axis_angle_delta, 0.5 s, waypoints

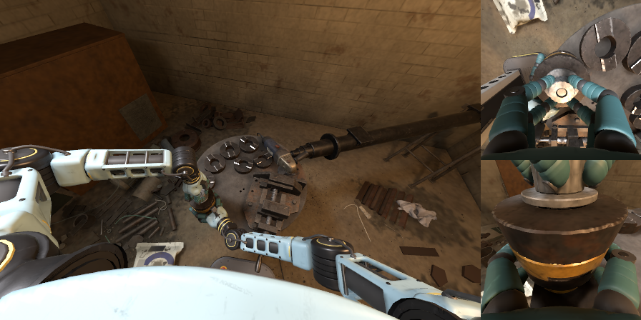R 360 209 783, 59 76 -26, 79 -61 0, 99, tips 18 -58 132, 19 57 132, -19 48 132, -19 -49 132. L 359 209 881, 0 0 -100, 99 -15 0, 16, tips 20 17 129, 19 -16 130, -19 -12 130, -19 16 130. Base. Head 9 54. Camera 124 13 1471, 58 9 -81, 15 -99 0

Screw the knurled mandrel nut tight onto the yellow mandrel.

right position: 0.0 0.0 0.0; rotation: 0.73 -0.18 0.66 0.1; gripper: 8.4; thumb: 0.1 2.6 0.3; index: 0.1 -4.1 -0.1; middle: 0.1 -4.9 -1.0; ring: 0.1 4.8 -0.9
left position: 0.3 0.1 0.1; rotation: 0.00 -0.01 -1.00 68.5; gripper: 0.2; thumb: -0.1 -2.1 -1.0; index: 0.0 3.6 -2.3; middle: 0.0 3.4 -2.3; ring: 0.0 -3.6 -2.3
base: 0.0 0.0 0.0
